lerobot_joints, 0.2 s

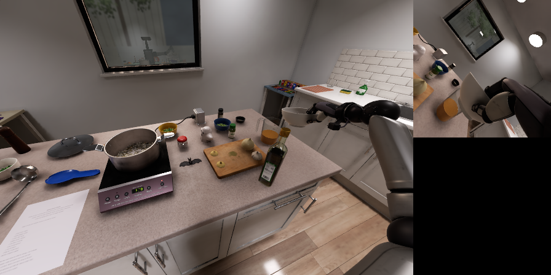R joints 138 92 76 70 -85 -57 -20, 476 -588 1196, 48 -8 -87, 87 -10 49, 0, tips 13 31 103, 17 43 105, 4 41 103, -9 41 101. Torso joints 776. Base. Head -19 35. Camera 134 -32 1465, 77 -26 -58, -32 -95 0
{"j1.pos": 137.9, "j2.pos": 91.7, "j3.pos": 76.3, "j4.pos": 70.1, "j5.pos": -85.0, "j6.pos": -57.4, "j7.pos": -19.6, "grip.pos": 0, "thumb_x.pos": 13.4, "thumb_y.pos": 31.2, "thumb_z.pos": 102.8, "index_x.pos": 17.3, "index_y.pos": 43.3, "index_z.pos": 104.5, "middle_x.pos": 3.9, "middle_y.pos": 41.4, "middle_z.pos": 103.0, "ring_x.pos": -9.5, "ring_y.pos": 41.1, "ring_z.pos": 101.3, "t1.pos": 775.5, "forward.pos": 0.0, "left.pos": 0.0, "turn_left.pos": 0.0, "pan.pos": -18.8, "tilt.pos": 35.4}

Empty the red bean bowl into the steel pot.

{"j1.pos": 139.1, "j2.pos": 85.8, "j3.pos": 77.0, "j4.pos": 71.8, "j5.pos": -86.9, "j6.pos": -59.0, "j7.pos": -11.6, "grip.pos": 0, "thumb_x.pos": 14.9, "thumb_y.pos": 66.1, "thumb_z.pos": 81.8, "index_x.pos": 15.6, "index_y.pos": 21.9, "index_z.pos": 92.3, "middle_x.pos": 3.9, "middle_y.pos": 33.7, "middle_z.pos": 98.3, "ring_x.pos": -8.7, "ring_y.pos": 33.1, "ring_z.pos": 96.5, "t1.pos": 775.6, "forward.pos": 0.0, "left.pos": -0.2, "turn_left.pos": 0.0, "pan.pos": -18.8, "tilt.pos": 35.4}
